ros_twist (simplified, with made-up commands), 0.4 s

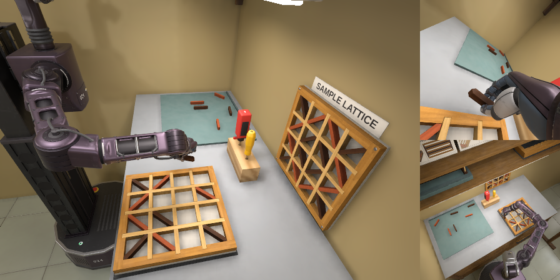R 491 -314 92, 3 14 -99, 41 90 14, 8, tips 13 28 104, 20 48 105, 6 49 105, -9 35 49, -18 34 44. Base. Camera 440 -889 614, 19 77 -61, 98 -21 5

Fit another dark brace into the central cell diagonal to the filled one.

twist: {linear: {x: -0.032, y: -0.223, z: -0.025}, angular: {x: 0.16, y: -0.05, z: -0.66}}
gripper: {position: 0.000}
thumb: {thumb_x: 0.000, thumb_y: 0.000, thumb_z: 0.000}
index: {index_x: 0.000, index_y: 0.000, index_z: 0.000}
middle: {middle_x: 0.000, middle_y: 0.000, middle_z: 0.000}
ring: {ring_x: 0.000, ring_y: 0.000, ring_z: 0.000}
little: {little_x: 0.000, little_y: 0.000, little_z: 0.000}
cmd_vel: {linear: {x: 0.000, y: 0.000}, angular: {z: 0.000}}
